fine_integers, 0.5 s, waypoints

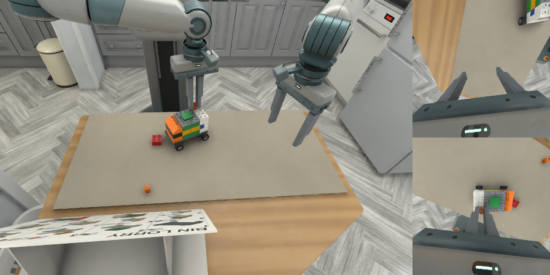R 494 123 126, 0 0 -100, 29 -96 0, 14. L 651 368 157, 0 0 -100, -90 -43 0, 90. Base. Camera 1064 92 594, -67 9 -74, 8 100 5
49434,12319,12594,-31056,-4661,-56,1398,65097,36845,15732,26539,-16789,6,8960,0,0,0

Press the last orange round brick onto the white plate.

49434,12319,13594,-31023,-4882,-22,2598,65103,36850,15728,26572,-16859,-28,8960,6,-3,-5
